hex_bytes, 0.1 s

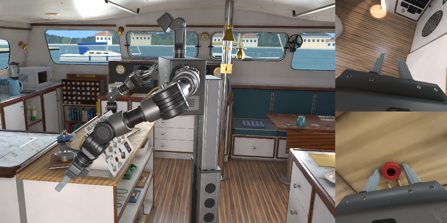R -401 684 2179, 0 100 0, 50 0 87, 63. L -379 516 1009, -64 77 -1, -1 0 100, 37. Camera 707, 0 23 97, 100 -1 0

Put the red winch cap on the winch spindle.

800800800800800800AD5800800800800800800A9D
